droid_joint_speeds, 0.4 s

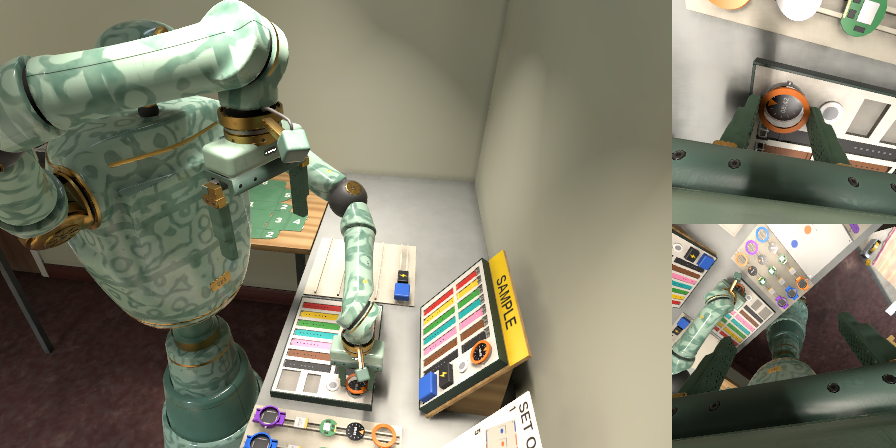R joints 142 22 -117 73 -89 122 -173, 463 -157 583, 3 0 -100, -10 -99 0, 110. L joints 67 11 -98 65 95 -81 17, 476 59 47, 0 0 -100, -91 -41 0, 51. Torso joints 472. Base. Camera 790 -491 885, -46 70 -55, 83 55 -1

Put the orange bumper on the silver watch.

[0.00, 0.00, 0.00, 0.00, 0.00, 0.00, 0.00, 0.00, -0.01, -0.01, 0.00, -0.02, -0.01, 0.01, -0.01, 0.63, 0.000, 0.000, 0.000, 0.000]
